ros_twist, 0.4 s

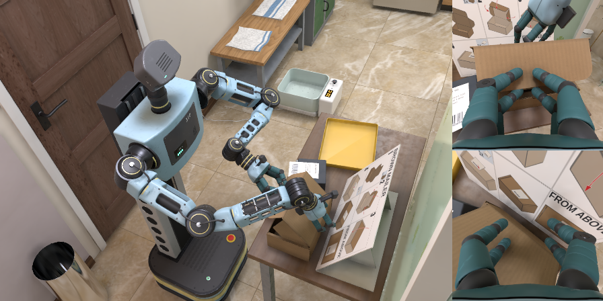R 636 -4 142, 30 34 -89, 62 -78 -8, 60, tips 18 -38 131, 19 38 131, -19 38 131, -19 -38 131. L 465 33 161, 90 -16 -40, -17 -98 1, 14, tips 18 15 132, 19 -15 131, -19 -15 131, -19 15 131. Base. Camera 824 -773 1348, -39 55 -74, 88 46 -11

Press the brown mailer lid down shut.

right_twist: {linear: {x: -0.013, y: -0.001, z: -0.010}, angular: {x: 0.00, y: 0.00, z: 0.00}}
right_gripper: {position: 0.060}
right_thumb: {thumb_x: 0.000, thumb_y: 0.000, thumb_z: 0.000}
right_index: {index_x: 0.000, index_y: 0.000, index_z: 0.000}
right_middle: {middle_x: 0.000, middle_y: 0.000, middle_z: 0.000}
right_ring: {ring_x: 0.000, ring_y: 0.000, ring_z: 0.000}
left_twist: {linear: {x: 0.001, y: 0.000, z: -0.062}, angular: {x: 0.08, y: 0.40, z: 0.00}}
left_gripper: {position: 0.018}
left_thumb: {thumb_x: 0.000, thumb_y: 0.000, thumb_z: 0.000}
left_index: {index_x: 0.000, index_y: 0.000, index_z: 0.000}
left_middle: {middle_x: 0.000, middle_y: 0.003, middle_z: 0.000}
left_ring: {ring_x: 0.000, ring_y: 0.000, ring_z: 0.000}
cmd_vel: {linear: {x: 0.000, y: 0.000}, angular: {z: 0.000}}
